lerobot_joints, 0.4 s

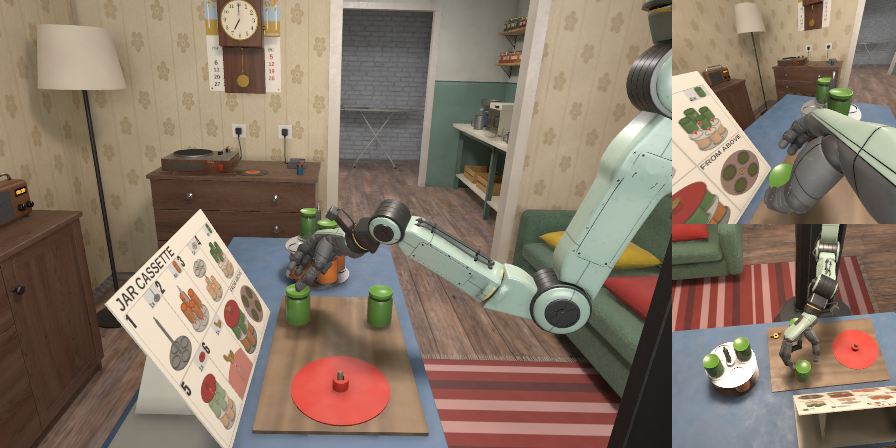R joints 13 9 108 -21 -69 78, 676 -189 129, 63 12 -77, 20 -98 0, 66, tips 19 13 149, 31 98 150, 8 99 150, -13 49 79. Torso joints 664. Base. Camera 599 692 563, 0 -94 -33, -100 -1 2
{"j1.pos": 13.5, "j2.pos": 9.5, "j3.pos": 107.8, "j4.pos": -21.0, "j5.pos": -68.9, "j6.pos": 77.7, "grip.pos": 57, "thumb_x.pos": 19.3, "thumb_y.pos": 13.3, "thumb_z.pos": 148.6, "index_x.pos": 31.1, "index_y.pos": 98.5, "index_z.pos": 149.9, "middle_x.pos": 8.2, "middle_y.pos": 98.7, "middle_z.pos": 150.0, "ring_x.pos": -13.3, "ring_y.pos": 48.8, "ring_z.pos": 79.3, "t1.pos": 663.9, "forward.pos": 0.0, "left.pos": 0.0, "turn_left.pos": 0.0}

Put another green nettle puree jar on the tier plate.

{"j1.pos": 13.7, "j2.pos": 8.5, "j3.pos": 105.4, "j4.pos": -20.9, "j5.pos": -65.6, "j6.pos": 78.8, "grip.pos": 58, "thumb_x.pos": 19.2, "thumb_y.pos": 13.4, "thumb_z.pos": 148.6, "index_x.pos": 31.1, "index_y.pos": 98.3, "index_z.pos": 149.9, "middle_x.pos": 8.2, "middle_y.pos": 98.6, "middle_z.pos": 150.0, "ring_x.pos": -13.2, "ring_y.pos": 48.8, "ring_z.pos": 79.4, "t1.pos": 663.8, "forward.pos": 0.1, "left.pos": 0.0, "turn_left.pos": 0.0}
